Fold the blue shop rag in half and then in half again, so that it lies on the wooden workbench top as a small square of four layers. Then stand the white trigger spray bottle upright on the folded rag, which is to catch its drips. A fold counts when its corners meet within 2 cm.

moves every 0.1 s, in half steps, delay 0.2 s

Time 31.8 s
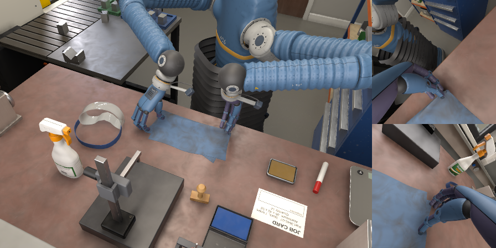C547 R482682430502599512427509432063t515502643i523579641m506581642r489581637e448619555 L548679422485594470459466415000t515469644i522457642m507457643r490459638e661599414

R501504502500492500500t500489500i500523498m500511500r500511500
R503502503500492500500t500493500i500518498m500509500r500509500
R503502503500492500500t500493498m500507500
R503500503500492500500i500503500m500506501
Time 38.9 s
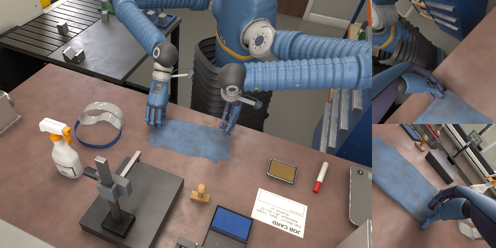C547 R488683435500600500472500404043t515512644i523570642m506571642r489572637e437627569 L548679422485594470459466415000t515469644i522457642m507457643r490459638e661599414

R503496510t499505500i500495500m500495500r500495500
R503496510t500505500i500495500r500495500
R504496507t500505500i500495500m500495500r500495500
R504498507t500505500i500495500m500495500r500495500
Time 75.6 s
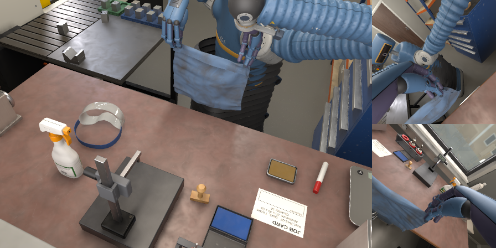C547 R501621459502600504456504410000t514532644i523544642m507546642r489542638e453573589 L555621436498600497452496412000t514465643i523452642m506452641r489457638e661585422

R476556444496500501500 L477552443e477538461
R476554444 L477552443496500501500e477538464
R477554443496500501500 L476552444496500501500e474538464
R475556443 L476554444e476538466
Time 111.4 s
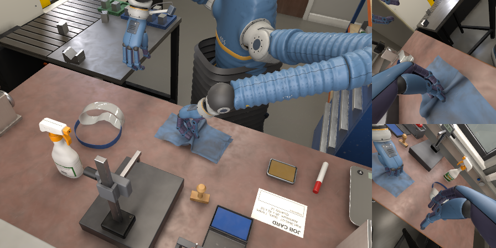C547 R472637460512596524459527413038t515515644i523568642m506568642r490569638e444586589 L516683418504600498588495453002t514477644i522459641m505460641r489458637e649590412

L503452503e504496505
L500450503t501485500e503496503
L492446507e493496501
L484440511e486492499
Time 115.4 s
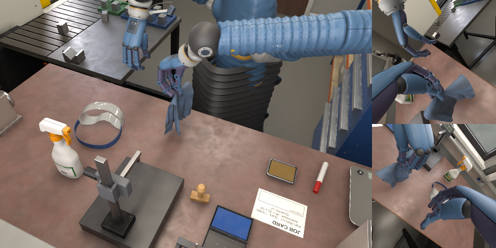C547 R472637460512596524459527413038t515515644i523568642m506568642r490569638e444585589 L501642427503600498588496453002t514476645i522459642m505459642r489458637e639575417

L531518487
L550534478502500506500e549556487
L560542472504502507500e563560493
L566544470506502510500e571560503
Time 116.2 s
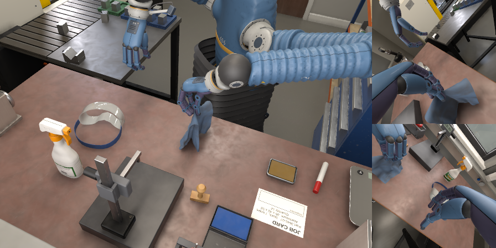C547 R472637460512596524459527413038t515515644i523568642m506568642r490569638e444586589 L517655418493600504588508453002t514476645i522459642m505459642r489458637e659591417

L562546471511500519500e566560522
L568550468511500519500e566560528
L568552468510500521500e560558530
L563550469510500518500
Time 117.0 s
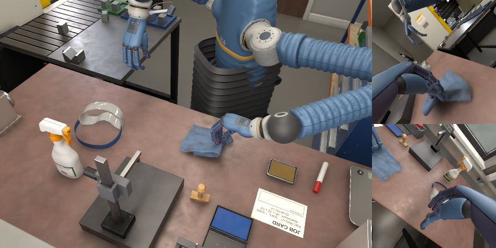C547 R472637460512596524459527413038t515515644i523568642m506568642r490569638e444586589 L541675405465592518581540456002t514476645i522459642m505459642r489458637e687617428

L510508497501500502500e506530498
L504500502e500510497
hold
hold
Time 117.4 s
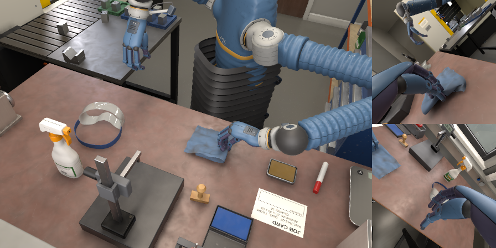C547 R472637460512596524459527413038t515515644i523568642m506568642r490569638e444586589 L545679403462590521579544457002t514475645i522459642m505459642r489458637e692628430

L492482507496500495500e490508488
L485468510494500490500e484508482
L476452515490500482500e475492474
L470438518489500478500e463468469
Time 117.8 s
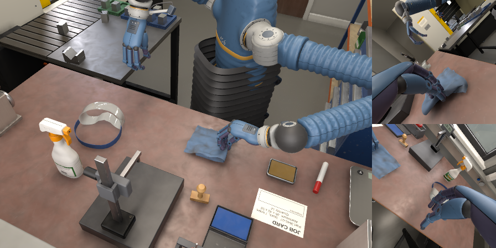C547 R472637460512596524459527413038t515515644i523568642m506568642r490569638e444586589 L544677404464591519580541457002t514475645i522459642m505459642r489458637e692628429

L469430519488500476500
L476434515488500476500
L503452503
L529476488
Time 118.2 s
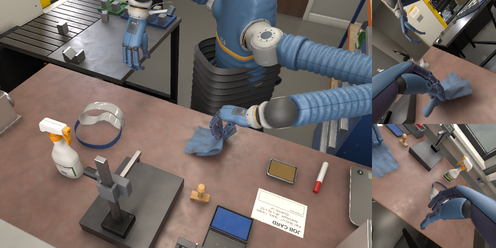C547 R472637460512596524459527413038t515515644i523568642m506568642r490569638e444586589 L539666406479597511586524454002t514476645i522459642m505459642r489458637e686623424

L551502477504500507500
L557522475507500515500
L556534473509500516500
L552538474507500515500
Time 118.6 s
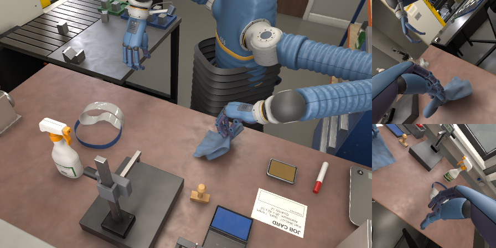C547 R472637460512596524459527413038t515515644i523568642m506568642r490569638e444586589 L546663403480597511586523454002t514476645i522459642m505459642r489458637e687621426

L550540475506500513500
L550540478506500513500e528562521
L547536481506500510500e524566516
L538530483505500509500e518560511
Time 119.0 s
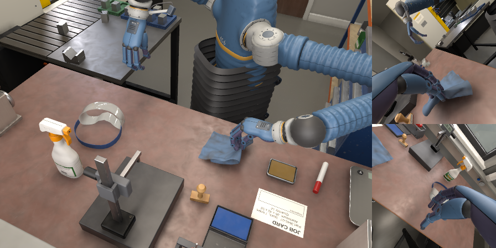C547 R472637460512596524459527413038t515515644i523568642m506568642r490569638e444586589 L556672397469594516582535455002t514475645i522459642m505459642r489458637e695628434

L529524488504500507500e513552510
L522516492502500506500e507542505
L513506497
hold
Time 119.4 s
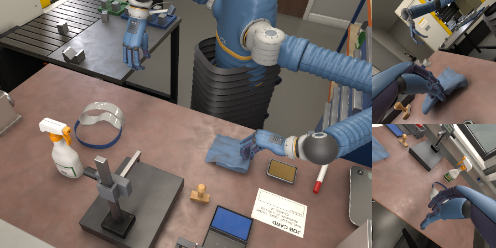C547 R472637460512596524459527413038t515515644i523568642m506568642r490569638e444586589 L563679394462590520580543457002t514475645i522459642m505459642r489458637e700641437

hold
L500496503
L500494503
L493480504498500494500
L484464509494500487500
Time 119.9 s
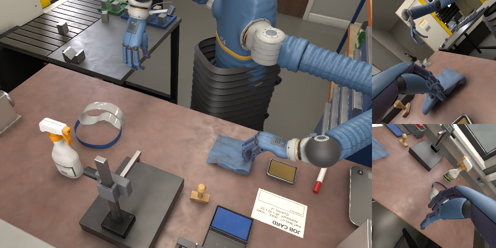C547 R472637460512596524459527413038t515515644i523568642m506568642r490569638e444586589 L564679393462590520579543457002t514475645i522459642m505459642r489458637e701644438

L472444513489500481500
L463428516486500475500
L461418515484500472500
L462416514485500470500
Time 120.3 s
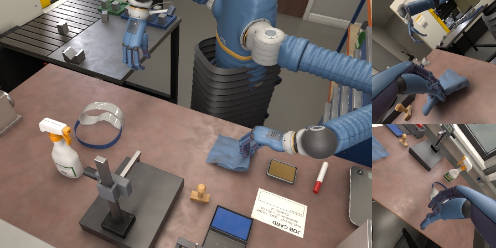C547 R472637460512596524459527413038t515515644i523568642m506568642r490569638e444586589 L561673394470594516583534455002t514475645i522459642m505459642r489458637e698638435

L465414514485500473500
L469414510486500475500
L477422507489500478500
L485436505491500484500
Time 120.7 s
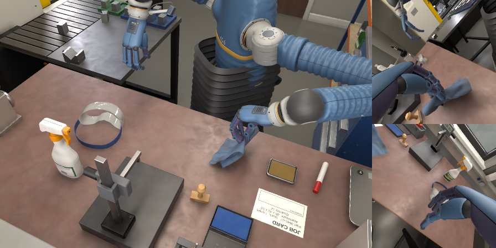C547 R472637460512596524459527413038t515515644i523568642m506568642r490569638e444586589 L554657396490599505587511453002t514476645i522459642m505459642r489458637e688628425

L494452502495500491500
L500464503496500495500
L501478502
hold
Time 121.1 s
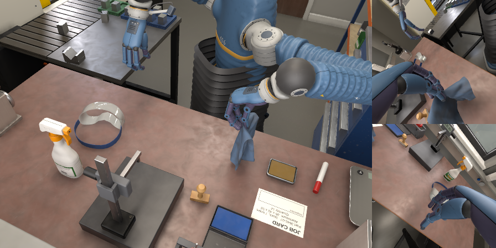C547 R472637460512596524459527413038t515515644i523568642m506568642r490569638e444586589 L551644396502600499588497452002t514475645i522459642m505459642r489458637e679626418

hold
hold
hold
hold
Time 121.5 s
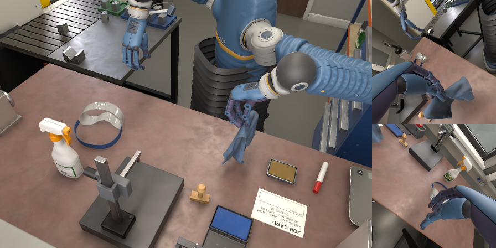C547 R472637460512596524459527413038t515515644i523568642m506568642r490569638e444586589 L551642396503600498588496453002t514475645i522459642m505459642r489458637e678625417

hold
hold
hold
hold
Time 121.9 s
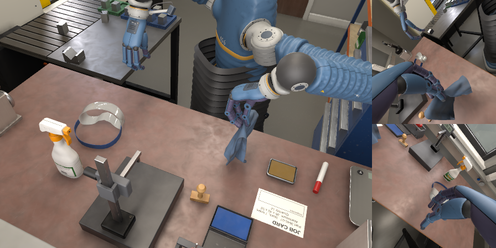C547 R472637460512596524459527413038t515515644i523568642m506568642r490569638e444586589 L551642396503600498588496452002t514475645i522459642m505459642r489458637e678625417

hold
hold
hold
hold
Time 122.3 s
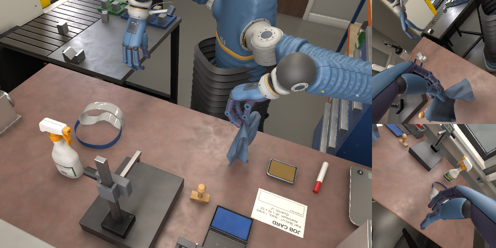C547 R472637460512596524459527413038t515515644i523568642m506568642r490569638e444586589 L551642396503600498588496452002t514475645i522459642m505459642r489458637e678625417

hold
hold
hold
hold
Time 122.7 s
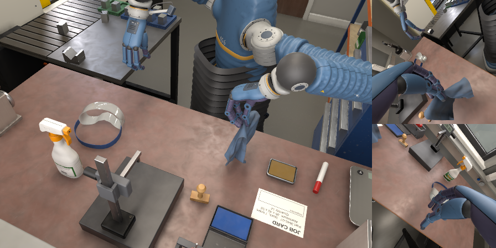C547 R472637460512596524459527413038t515515644i523568642m506568642r490569638e444586589 L551642396503600498588496452002t514475645i522459642m505459642r489458637e678625417

hold
hold
hold
hold
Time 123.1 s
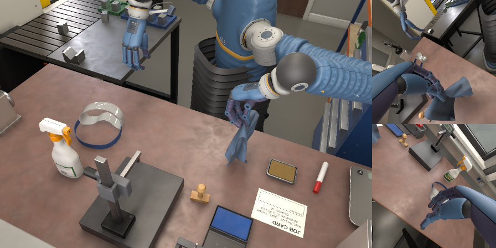C547 R472637460512596524459527413038t515515644i523568642m506568642r490569638e444586589 L551642396503600498588496452002t514475645i522459642m505459642r489458637e678625417

hold
hold
hold
hold
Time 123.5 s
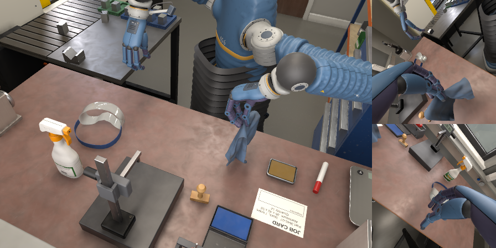C547 R472637460512596524459527413038t515515644i523568642m506568642r490569638e444586589 L551642396503600498588496452002t514475645i522459642m505459642r489458637e678625417

hold
hold
hold
hold
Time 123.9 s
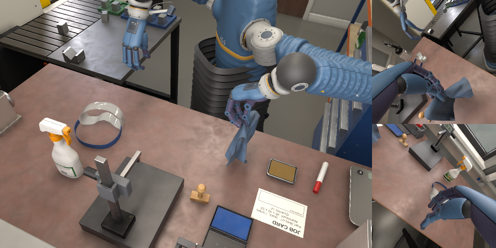C547 R472637460512596524459527413038t515515644i523568642m506568642r490569638e444586589 L551642396503600498588496452002t514475645i522459642m505459642r489458637e678625417

hold
hold
hold
hold
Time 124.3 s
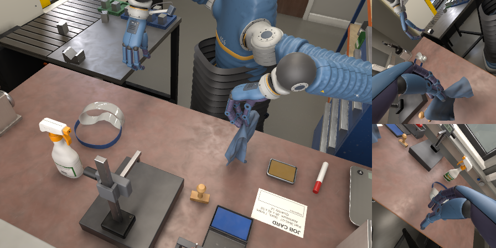C547 R472637460512596524459527413038t515515644i523568642m506568642r490569638e444586589 L551642396503600498588496452002t514475645i522459642m505459642r489458637e678625417

hold
hold
hold
hold
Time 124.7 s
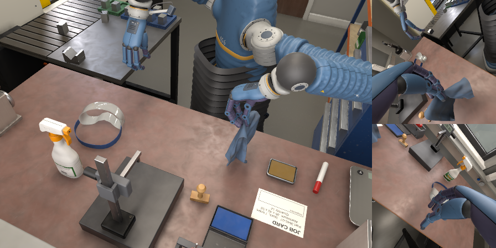C547 R472637460512596524459527413038t515515644i523568642m506568642r490569638e444586589 L551642396503600498588496452002t514475645i522459642m505459642r489458637e678625417

hold
hold
L488508510
L473522518499500498500
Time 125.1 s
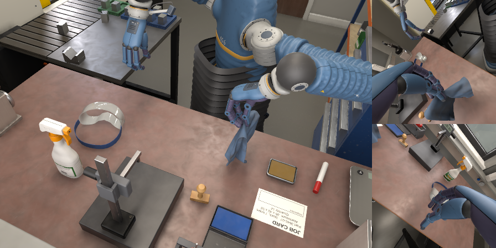C547 R472637460512596524459527413038t515515644i523568642m506568642r490569638e444586589 L551642396503600498588496452002t514475645i522459642m505459642r489458637e678625417

L454536526
L441542535499500498500
L430538541499500498500
L426530543499500498500
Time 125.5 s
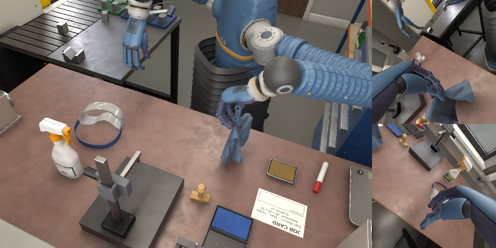C547 R472637460512596524459527413038t515515644i523568642m506568642r490569638e444586589 L544648400504600497588495452002t514475645i522459642m505459642r489458637e675626414

L423526542499500498500
L424528544497500497500
L426532543497500497500
L427536541497500497500
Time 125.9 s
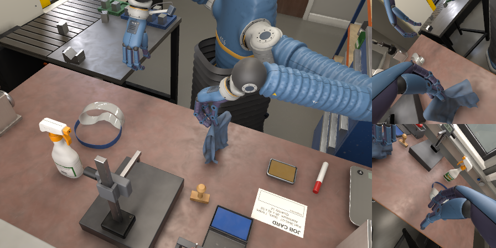C547 R472637460512596524459527413038t515515644i523568642m506568642r490569638e444586589 L528655408506600497588493453002t514475645i522459642m505459642r489458637e663630405

L432542540497500497500
L433548539497500497500
L435550538497500497500
L438552535497500497500
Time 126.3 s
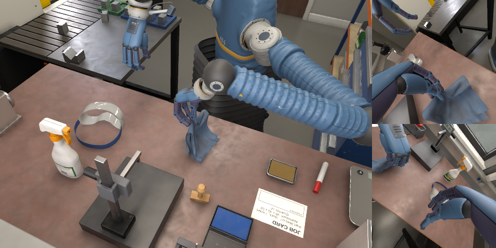C547 R472637460512596524459527413038t515515644i523568642m506568642r490569638e444586589 L513664416509599495588489453002t514475645i522459642m505459642r489458637e645640395

L446548533
L455540528499500498500
L466530521499500498500
L473522518499500498500
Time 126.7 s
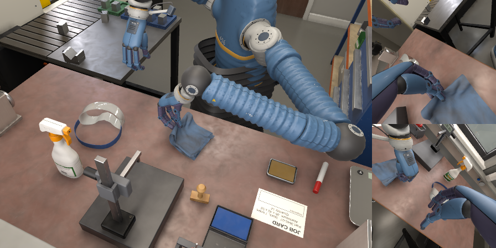C547 R472637460512596524459527413038t515515644i523568642m506568642r490569638e444585589 L500676423512599494587487453002t514475645i522459642m505459642r489458637e629652389

L485510510
hold
hold
hold
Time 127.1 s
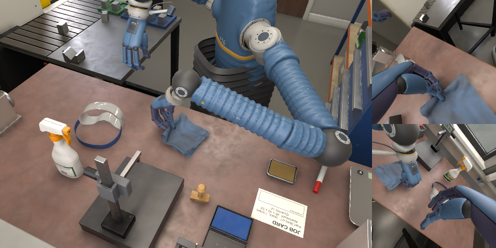C547 R472637460512596524459527413038t515515644i523568642m506568642r490569638e444585589 L495680426513599493587485453002t514475645i522459642m505459642r489458637e621658387

hold
hold
L501496502
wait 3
L498496504t501488500i499505497m500502499r500498500
L497496505t501496500i501493499m501491500r500489501
L494496505t501505500i501482500m501479501r500480501
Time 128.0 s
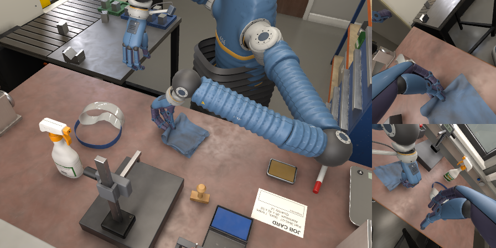C547 R472637460512596524459527413038t515515644i523568642m506568642r490569638e444585589 L496680426513599493587486453002t514475645i522459642m505459642r489458637e621657387

L494496505t501509499i500480500m500482500r500478501
L497496505i500481501m500483500r500486499
L497494505t500505500i500490501m500492500
L495480507r500498499
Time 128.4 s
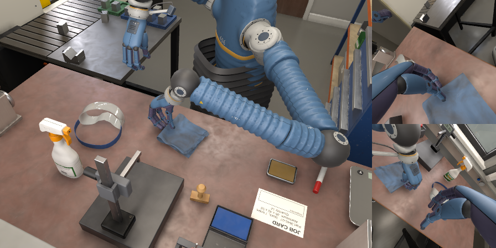C547 R472637460512596524459527413038t515515644i523568642m506568642r490569638e444585589 L494680426513599493587486453021t515479645i523443641m506441642r489439638e619658387

L497464505500502500500
L513448502500510506500
L534440497499520514500
L560450493498532523500
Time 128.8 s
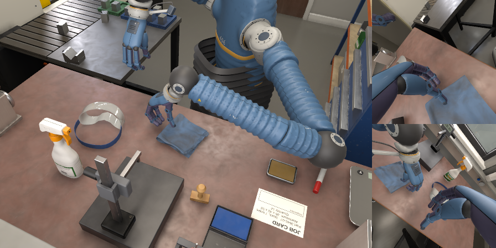C547 R472637460512596524459527413038t515515644i523568642m506568642r490569638e444585589 L493677427513599493587486453035t515483645i523434642m506434642r489433637e617659387

L577466489499540527500
R503496503 L585482488499544530500e653402556
L585496485499546533500e642414568
L582510485500548534500e626436571
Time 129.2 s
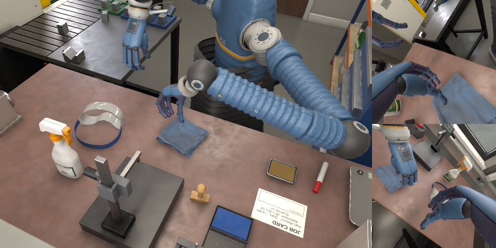C547 R472637460512596524459527413038t515515644i523568642m506568642r490569638e444585589 L504668425497600491576497435035t515483645i523433642m506434642r489433637e636647391

R500498503 L578520486500548531500
L571520487499542530500
R500496503 L559520489498536525500
L546516492498530520500
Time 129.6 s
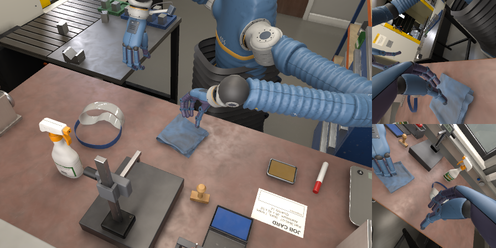C547 R472637460512596524459527413038t515515644i523568642m506568642r490569638e444586589 L519669422471596496548511413035t515483645i523433642m506434642r489433637e663632405

R500496503 L534512494499524514500
L521504500501514507500
L510498502
hold
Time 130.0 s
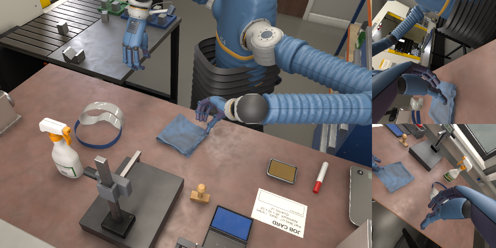C547 R472637460512596524459527413038t515515644i523568642m506568642r490569638e444586589 L529673419456590504525517405035t515483645i523433642m506434642r489433637e674631412

hold
R503496503 L498508507496506498500i500502500m500501500r500501500
L496518511494510500500t500496500i500505500m500505500r500504500
L495522510496508498500t500492500i500508500m500508500r500508500
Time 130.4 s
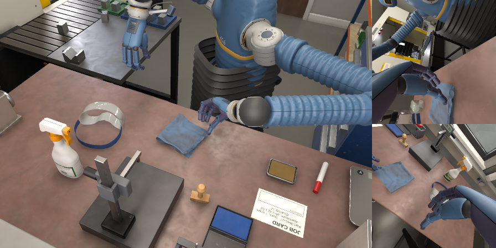C547 R472637460512596524459527413038t515515644i523568642m506568642r490569638e444586589 L530673419455589506523518404035t515483645i523433642m506434642r489433637e675631413

L500518506t500489500i500506500m500505500r500510500
L501516504t500496500i500506500m500505500r500505500
L501514504t500496500i500504500m500504500r500504500
L500514503t500497500i499503499m500502499
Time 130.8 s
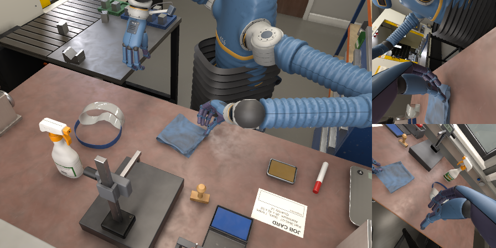C547 R472637460512596524459527413038t515515644i523568642m506568642r490569638e444586589 L529678421456590506518515403021t515476645i523441642m506440642r489440637e673632411

L501514502t501486499i499507497m500504498
L501512502t500499500i500501500m500501500
L501508502t500496500i500503500m500502500r500503500
L501504504t500507500i500497501m500499501r500499500
